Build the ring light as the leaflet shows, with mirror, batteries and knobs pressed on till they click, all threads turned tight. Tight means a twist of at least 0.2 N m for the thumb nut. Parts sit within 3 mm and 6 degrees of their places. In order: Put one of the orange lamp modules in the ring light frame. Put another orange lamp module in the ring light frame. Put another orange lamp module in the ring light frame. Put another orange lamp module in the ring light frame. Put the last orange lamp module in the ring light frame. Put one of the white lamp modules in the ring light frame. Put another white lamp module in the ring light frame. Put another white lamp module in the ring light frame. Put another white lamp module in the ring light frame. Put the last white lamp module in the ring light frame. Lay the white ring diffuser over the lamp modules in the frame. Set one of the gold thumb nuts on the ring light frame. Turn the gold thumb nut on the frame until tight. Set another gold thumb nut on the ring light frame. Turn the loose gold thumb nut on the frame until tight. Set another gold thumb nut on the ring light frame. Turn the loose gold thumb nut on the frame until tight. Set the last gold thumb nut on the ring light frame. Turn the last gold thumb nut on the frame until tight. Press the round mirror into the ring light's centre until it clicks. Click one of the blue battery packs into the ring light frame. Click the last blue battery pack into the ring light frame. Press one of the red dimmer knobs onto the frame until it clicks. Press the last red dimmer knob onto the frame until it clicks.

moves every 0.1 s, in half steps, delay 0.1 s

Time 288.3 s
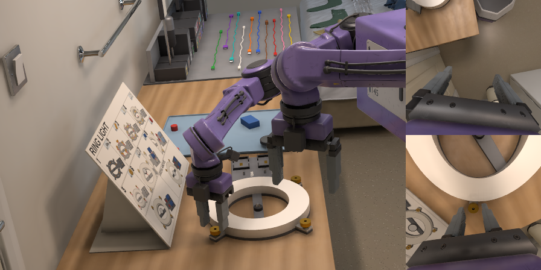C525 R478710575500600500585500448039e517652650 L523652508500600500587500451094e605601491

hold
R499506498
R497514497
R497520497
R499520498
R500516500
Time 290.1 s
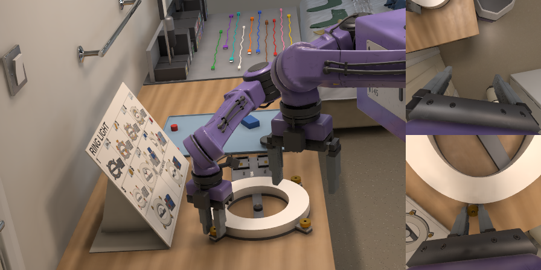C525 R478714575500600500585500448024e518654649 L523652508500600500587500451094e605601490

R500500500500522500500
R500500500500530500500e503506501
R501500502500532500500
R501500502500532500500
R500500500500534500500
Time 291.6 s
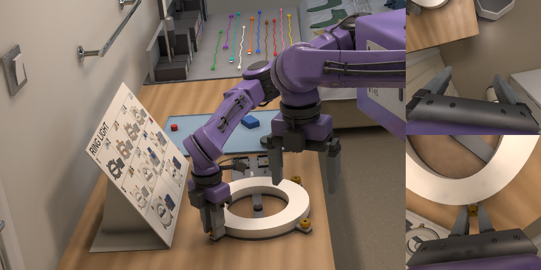C525 R478714575500600500566500425023e517653649 L523652508500600500587500451094e605601490

R501476502e498496507
R504456511500496500500e492490521
R517454545500494500500e481494565
R533468582500492500540
R543486614500492500540
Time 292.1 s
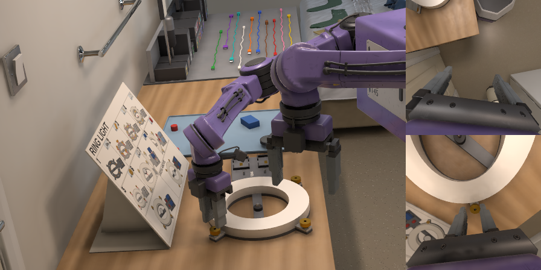C525 R480707581499600500569500427043e515651658 L523652508500600500587500451094e605601490

R549496627500490500529e489502649
R551500633499490498500e503506646
R553500632501490497500e516506640
R551500633501490497500e527500636
R551500633501490497500e536494631
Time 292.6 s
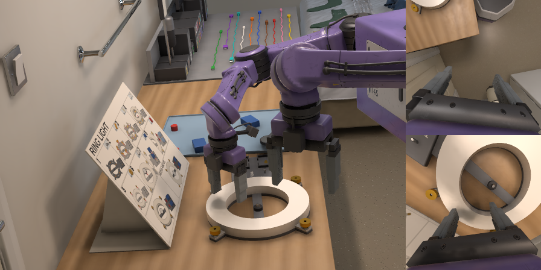C525 R489707605499600499573500432072e514652683 L523652508500600500587500451094e605602491

R551502633501488497500e547494628
R553502632501490497500e556490623
R551500631502490499500e568488621
R553502632502490499500e580484617
R551502633502490499500e591478612
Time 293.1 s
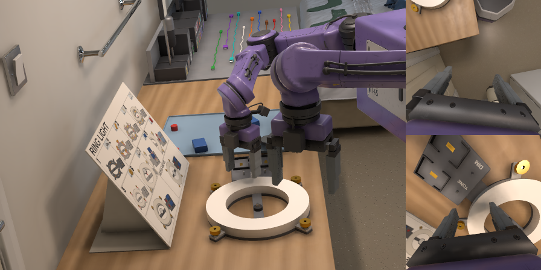C525 R501707636499600499579501438072e528650716 L523652508500600500587500451094e605601490

R551502633501488497500e601470606
R551500633501490497500e612460599
R551500633501490497500e621454587
R551500633502490499500
R551502631502490499500
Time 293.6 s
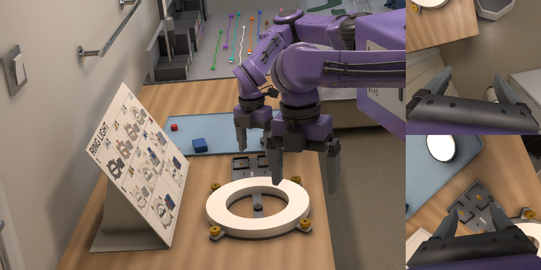C525 R510707661499600499583500444072e547644734 L523652508500600500587500451094e605602490

R550502629502490499500
R548502621501490497500
R539504603499492498500e612448516
R531508576499494498500
R517512545500496500500
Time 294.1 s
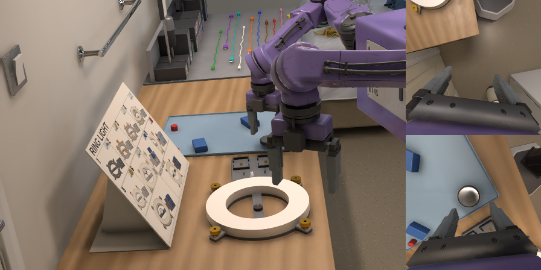C525 R520707687500600499587500450072e576632744 L523652508500600500587500451094e605602491

R509514520
R502512506
R501510502502500499500
hold
hold
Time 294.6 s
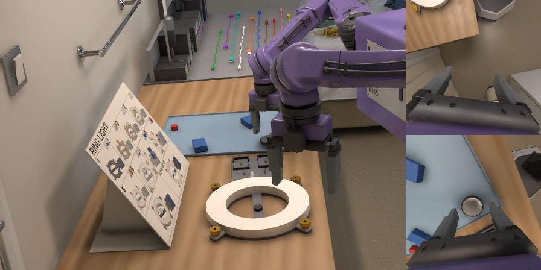C525 R522710691500600500587500451072e581629745 L523652508500600500587500451094e605601490

hold
R498512501
R497526503
R497536503
R499534503
R500524500
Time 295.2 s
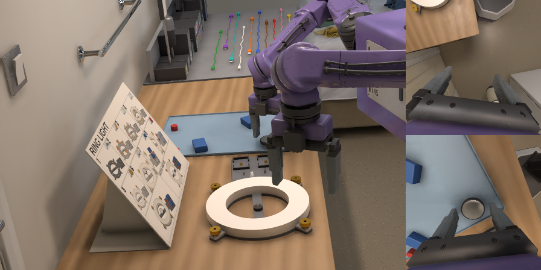C525 R521713691500600500587500451072e579630745 L523652508500600500587500451094e605601490

hold
hold
R500500500500500500472
hold
hold
